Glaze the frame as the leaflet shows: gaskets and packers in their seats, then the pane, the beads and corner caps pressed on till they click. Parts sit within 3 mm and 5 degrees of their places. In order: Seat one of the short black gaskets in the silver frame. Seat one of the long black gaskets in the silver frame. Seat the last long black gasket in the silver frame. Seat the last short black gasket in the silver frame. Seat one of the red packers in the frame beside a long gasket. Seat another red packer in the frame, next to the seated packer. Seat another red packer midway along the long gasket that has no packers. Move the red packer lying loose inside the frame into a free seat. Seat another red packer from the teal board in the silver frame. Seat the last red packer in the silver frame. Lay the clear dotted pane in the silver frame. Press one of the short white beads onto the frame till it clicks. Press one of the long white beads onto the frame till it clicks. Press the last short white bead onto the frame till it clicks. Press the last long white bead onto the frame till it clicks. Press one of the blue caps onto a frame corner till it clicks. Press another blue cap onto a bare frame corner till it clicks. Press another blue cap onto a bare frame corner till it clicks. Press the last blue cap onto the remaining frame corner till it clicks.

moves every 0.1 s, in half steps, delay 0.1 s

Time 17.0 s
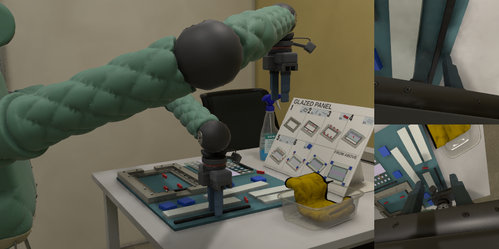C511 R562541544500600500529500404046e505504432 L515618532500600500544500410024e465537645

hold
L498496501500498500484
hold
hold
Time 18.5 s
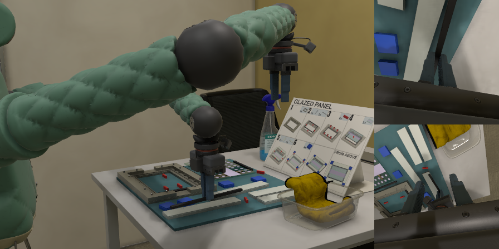C511 R562540544500600500529500404046e505503432 L509606538500600500557500418009e460529652

L427494585500444500500e442496584
L428496587499442503500e439500581
L425496586501440502500e434500580
L427498583501442502500e431498577
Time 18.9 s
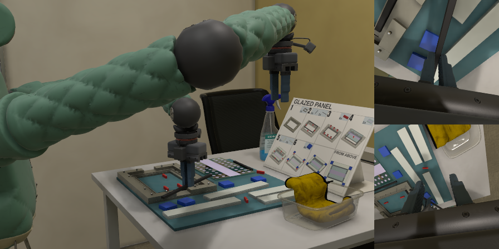C511 R562541544500600500529500404046e505504432 L495603555501600500584499446009e447526669

L425498586500442500500
L427496585500444500500
L425498586501442502500
L425500586501442502500e410506572
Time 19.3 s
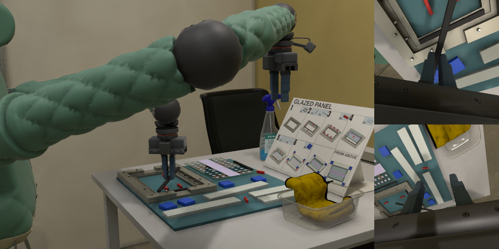C511 R562540544500600500529500404046e505504432 L478603574501600500599499490009e426525690

L427498585500442500500e404504568
L429500583500444500500e401510565
L439516570501452502500e417522553
L452534554501464502500e441530535
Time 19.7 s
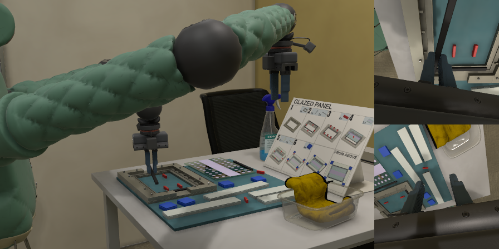C511 R562540544500600500529500404046e505504432 L463603592501600500595499531009e405526703

L475540529501480502500
L487538511500490500500
L496522500
hold
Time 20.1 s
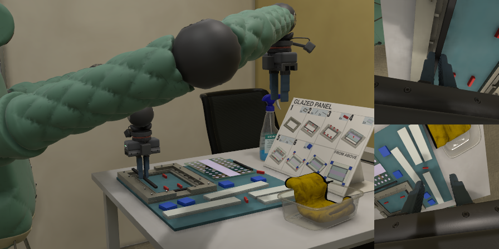C511 R562541544500600500529500404046e505504432 L459611597500600500590500543009e401530706

hold
L497496499
hold
hold
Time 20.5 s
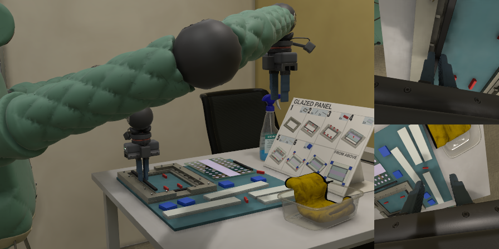C511 R562540544500600500529500404046e505504432 L458612597500600500590500543009e401531706

hold
hold
L499498496
hold
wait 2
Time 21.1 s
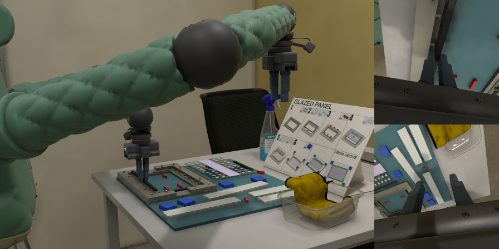C511 R562541544500600500529500404046e505504432 L458612597500600500590500543009e401531706

L498504501
L498512501500498500500
L498518501
L497516499
L497508499
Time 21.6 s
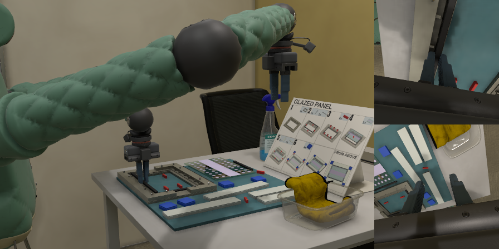C511 R562541544500600500529500404046e505504432 L458615597500600500590500544009e402533706

hold
hold
L499498498
L500498500500500500504
hold
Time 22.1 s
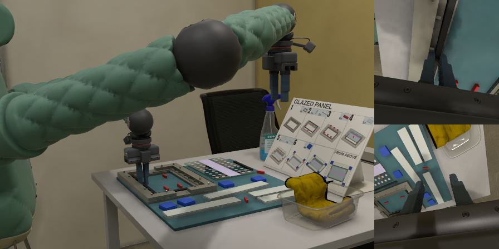C511 R562540544500600500529500404046e505504432 L458616597500600500590500544009e402533706

hold
L499492498
L499486498
L497476499
